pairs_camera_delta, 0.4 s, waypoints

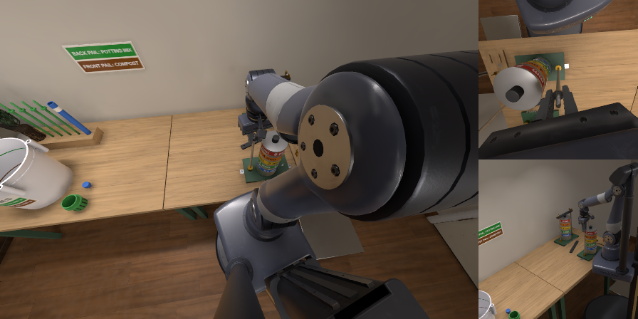R 55 -75 593, 0 49 87, -94 31 -17, 19. Base. Head -23 61. Camera 1555, 0 -49 -87

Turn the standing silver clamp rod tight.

position x=-1 y=-1 z=+1 rotation rx=-0.1 ry=-23.5 rz=-41.8 grip=+10 | base forward=+0 left=+0 turn_left=+0.0
